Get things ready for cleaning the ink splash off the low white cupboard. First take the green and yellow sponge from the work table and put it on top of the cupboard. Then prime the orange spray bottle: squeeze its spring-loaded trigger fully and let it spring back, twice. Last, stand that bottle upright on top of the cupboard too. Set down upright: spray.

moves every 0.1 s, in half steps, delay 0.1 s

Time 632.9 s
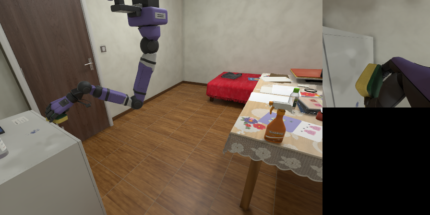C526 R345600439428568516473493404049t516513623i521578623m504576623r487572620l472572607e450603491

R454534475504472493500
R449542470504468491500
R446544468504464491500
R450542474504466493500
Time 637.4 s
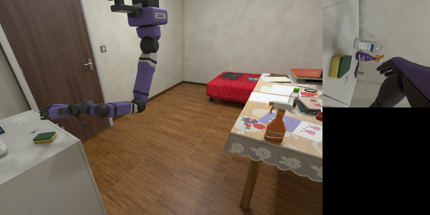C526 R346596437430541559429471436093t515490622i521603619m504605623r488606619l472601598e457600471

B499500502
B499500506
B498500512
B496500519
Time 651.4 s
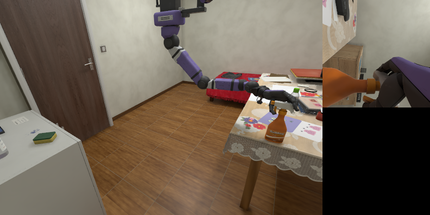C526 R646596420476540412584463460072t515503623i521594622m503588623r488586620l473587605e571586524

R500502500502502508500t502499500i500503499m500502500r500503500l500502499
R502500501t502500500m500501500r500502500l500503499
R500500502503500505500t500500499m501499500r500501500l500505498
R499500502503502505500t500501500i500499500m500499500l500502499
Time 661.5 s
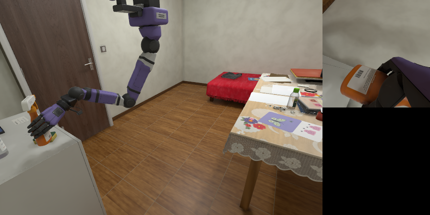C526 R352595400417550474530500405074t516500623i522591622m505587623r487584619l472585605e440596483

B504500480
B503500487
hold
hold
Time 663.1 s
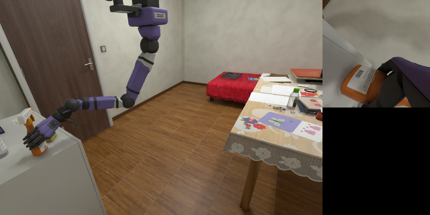C526 R340611401416550478525500403074t516500623i522591622m505587623r487584619l472585605e439596482

hold
hold
R498496499
R497496497
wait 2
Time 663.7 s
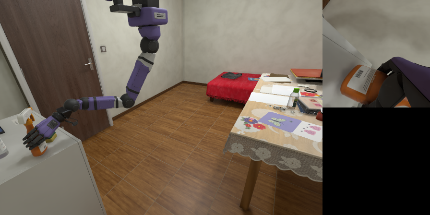C526 R340611400416550478525500403074t516500623i522591622m505587623r487584619l472585605e438596482

hold
hold
R500502500
R500506500
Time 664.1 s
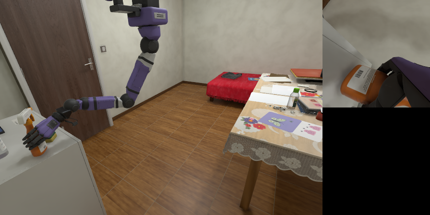C526 R340611400416550478525500403074t516500623i522591622m505587623r487584619l472585605e438596482

R500510500
R500510500
R500510500
R500510500
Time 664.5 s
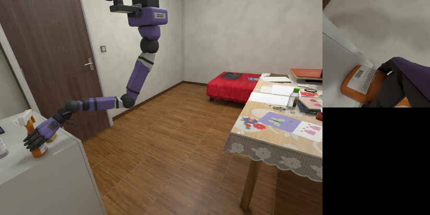C526 R340613400416550478525500403074t516500623i522591622m505587623r487584619l472585605e439597482

R500512500
R500496500
hold
R500496500
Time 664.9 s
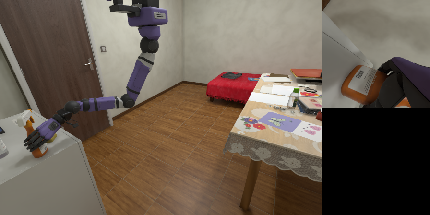C526 R340613400416550478525500403074t514500623i521591622m505587623r487584619l472585605e439597483

Ri498485501m501498500
hold
hold
R500500500t499509500i499490501
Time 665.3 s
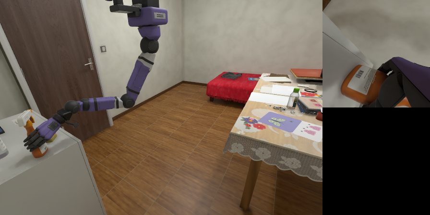C526 R340613400416550478525500403074t515500623i521591622m505587623r487584619l472585605e439597482

Rt500502500i500498500m500499500
Rt500499500i500501500m500501500r500501500l500501500
Rt500498500i500502500m500503500r500503500l500502499
R500500500t500497500i500503500m500504500r500504500l500503499
Rt500495499i500505499m500507500r500508500l500505498
Rt500490499i500512496m499514500r500518500l500512495
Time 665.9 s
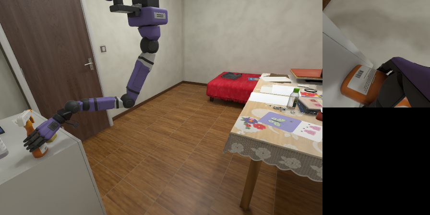C526 R340613400416550478525500403081t515497623i521595622m505591623r487587620l472587605e439597482

Rt500493499i500510497m499513500r500517500l500511495
Ri500505498l500509496
hold
R504496501t500501500l500502499
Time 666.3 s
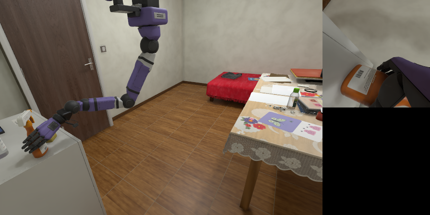C526 R340613400416550478525500403093t515489622i521604619m504604623r487605620l472600599e439597482

R520488505
R538478511
R556470517
R566464524l500501500
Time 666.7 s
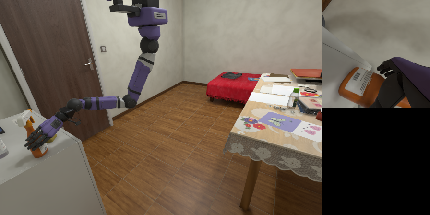C526 R345610402416550478525500403093t515490622i521604619m504605623r487606620l472601599e441598484

R575462534
R577464542
R571468542
R559472537
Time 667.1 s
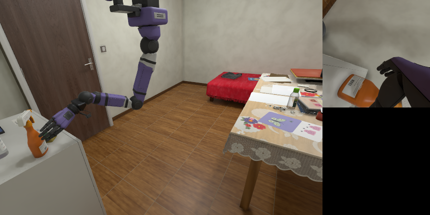C526 R360603409416550478525500403093t515490622i521604619m504605623r487606620l472601598e451603489

R547478529
R533484523
R518492512
hold
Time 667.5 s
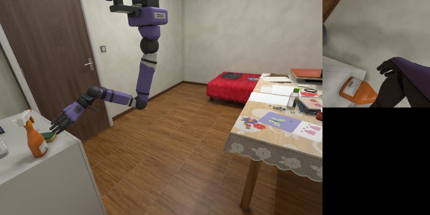C526 R368599414416550478525500403093t515490622i521604619m504605623r487606620l472602598e457605492

hold
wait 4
R502500500
hold
hold
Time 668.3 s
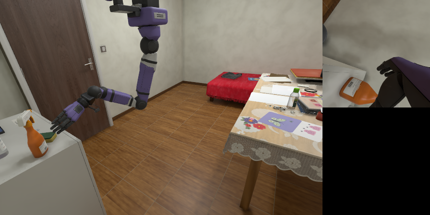C526 R369598415416550478525500403093t515490622i521604619m504605623r487606620l472602598e457605493

hold
hold
hold
hold
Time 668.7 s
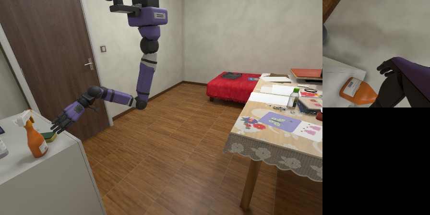C526 R369598415416550478525500403093t515490622i521604619m504605623r487606620l472602598e457605493

hold
hold
hold
hold
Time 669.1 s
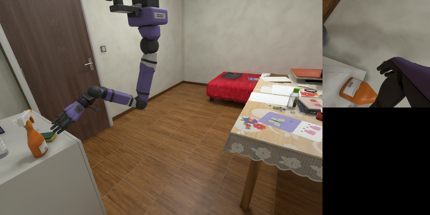C526 R369598415416550478525500403093t515490622i521604619m504605623r487606620l472602598e457605493

done
